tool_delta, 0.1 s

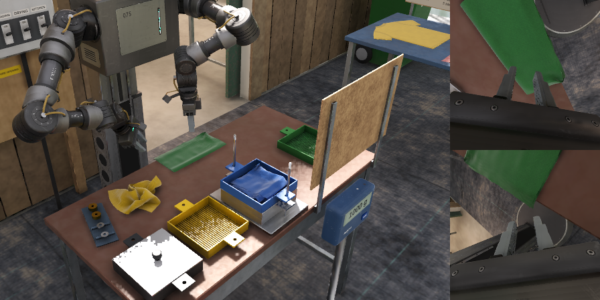R -305 974 1507, 39 83 40, -3 45 -89, 30. L -123 942 1591, 7 100 -6, -4 6 100, 30. Base. Camera 1049, 0 55 83, 100 -1 0

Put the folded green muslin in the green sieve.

R498502499510507514500 L507480502499501512503 B500500500
